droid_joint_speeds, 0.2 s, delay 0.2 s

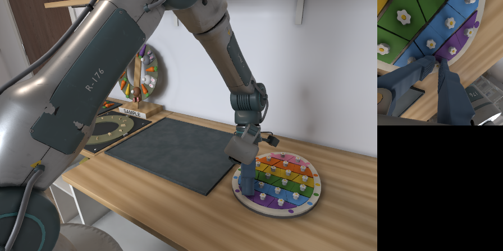R joints -31 44 100 -15 54 -118, 482 215 31, -13 -32 -94, -31 -88 35, 13. Torso joints 150. Base. Camera 226 -283 496, 19 88 -43, 97 -24 -7

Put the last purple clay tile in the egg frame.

[0.00, 0.01, -0.01, 0.00, 0.00, -0.01, 0.69, 0.000, 0.000, 0.000, 0.00]
